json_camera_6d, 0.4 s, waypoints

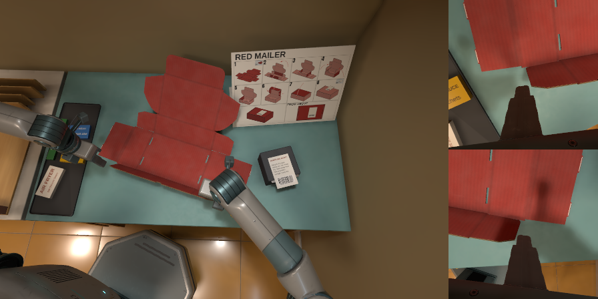R -20 170 870, -11 31 95, 95 32 0, 0. L -436 47 916, 10 37 92, 94 28 -21, 0. Base. Camera 1759, 0 -35 -94
{"right": {"position": [-0.020, 0.170, 0.870], "rotation": [0.307, -0.895, 0.324, 0.946, 0.324, 0.001], "gripper": 0.000}, "left": {"position": [-0.436, 0.047, 0.916], "rotation": [0.333, -0.886, 0.321, 0.938, 0.276, -0.211], "gripper": 0.000}, "base": [0.000, 0.000, 0.000]}

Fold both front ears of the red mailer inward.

{"right": {"position": [-0.018, 0.188, 0.912], "rotation": [0.307, -0.893, 0.329, 0.947, 0.321, -0.010], "gripper": 0.000}, "left": {"position": [-0.439, 0.062, 0.961], "rotation": [0.313, -0.891, 0.329, 0.945, 0.256, -0.204], "gripper": 0.000}, "base": [0.000, 0.001, 0.000]}
